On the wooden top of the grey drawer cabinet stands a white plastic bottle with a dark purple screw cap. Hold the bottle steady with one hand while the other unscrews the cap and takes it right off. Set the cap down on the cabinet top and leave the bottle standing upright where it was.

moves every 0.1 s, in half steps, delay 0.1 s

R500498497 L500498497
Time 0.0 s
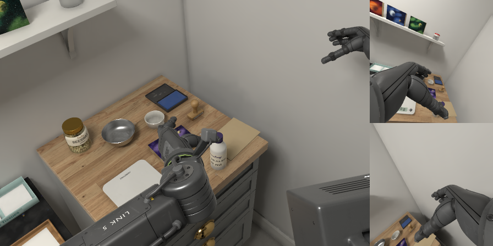C545 R574613424421550537540496592081t513490603i518589604m503590605r489590602l476588586e651629345 L495622371547545576585500447081t513510603i518411604m503411605r489410602l476412586e438614277

Rm500499500
Ri498500500m500484499r500491501l500498501
Ri496500500m500463488r500464495l502480506
Ri496500500m501452468r502446473l505455497
Ri497500500m502463463r502455456l506448474
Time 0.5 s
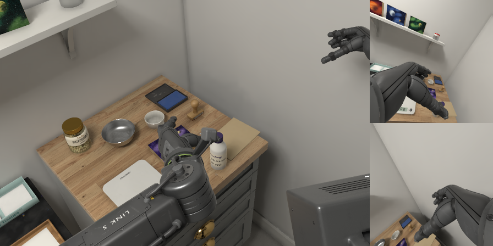C545 R574613424421550536540496592074t513490603i515589604m503563600r489567602l477577590e651629345 L495621372547545576585500447081t513510603i518411604m503411605r489410602l476412586e438614277

Rm502483472l504465460
Rr501496480
Rm500498494l500499486
Rm500500496r500500498l501500498
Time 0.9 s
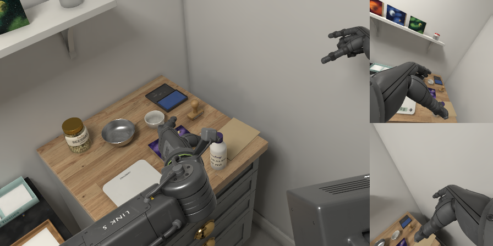C545 R574613424421550536540496592061t513489603i513589604m505537566r492533560l482532553e651629345 L495621372547545576585500447081t513510603i518411604m503411605r489410602l476412586e438614277

R499498496r500501496l500501498
R491500494497498506500r500501497
R477500494492496517500e497498508
R462502493485494530500r500500499e497500514
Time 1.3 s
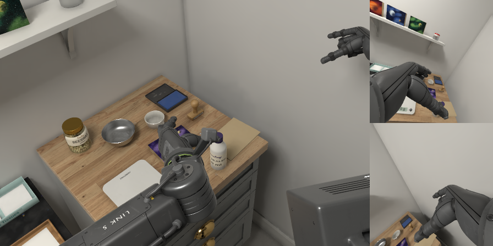C545 R573613424420549536539497592061t513489603i513589604m505537563r492534556l482533551e651629345 L495621372547545576585500447081t513510603i518411604m503411605r489410602l476412586e438614277

R445504493476492544500e494498520
R431506490468490555500e493500527
R419506488456488569500e490502535
R411508485444488579500e489502540
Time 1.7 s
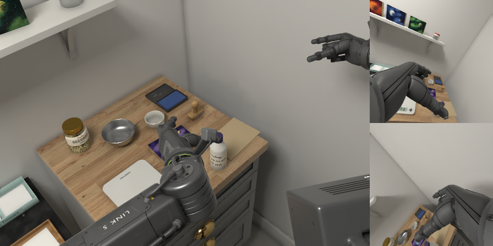C545 R563614423408531526533521592061t513489603i513589604m505537563r492534556l482533550e650629349 L495622372547545576585500447081t513510603i518411604m503411605r489410602l476412586e438614277

R405508482428488589500e486502545 L500500494
R404508481413488599500e483506551
R407508481396490605500e482512555
R409512483379490608500e479514558
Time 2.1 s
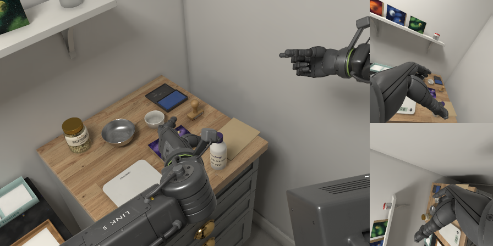C545 R547614421402488515503567574061t513489603i513589604m505537563r492534556l482533550e647629356 L495622371547545576585500447081t513510603i518411604m503411605r489410602l476412586e438614277

R417516488363490609500
R422524493348490608500
R429532497334488608500
R435540503322488605500
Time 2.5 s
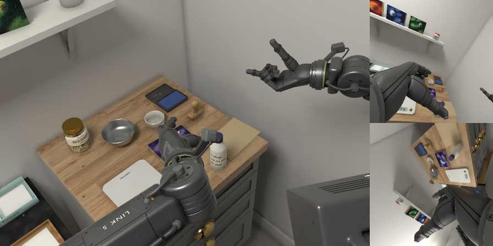C545 R533616420422450538448585505061t513489603i513589604m505537563r492534556l482533550e644631365 L495622371547545576585500447081t513510603i518411604m503411605r489410602l476412586e438614277

R442550507314488602500
R448560510308488600500e466546560
R453570513307488598500e468550555
R459576513308488600500e468548550
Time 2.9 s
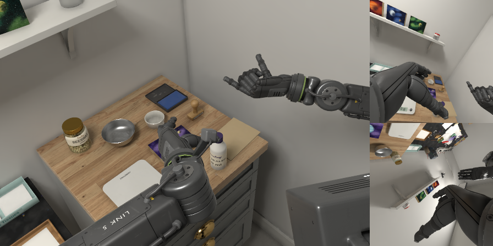C545 R524625423444477579418506443061t513489603i513589604m505537563r492534556l482533550e639637375 L495622371547545576585500447081t513510603i518411604m503411605r489410602l476412586e438614277

R465582513312492598500e469554545
R472588511316496597500e469554540
R479592513325502594500
R487596513336508591500
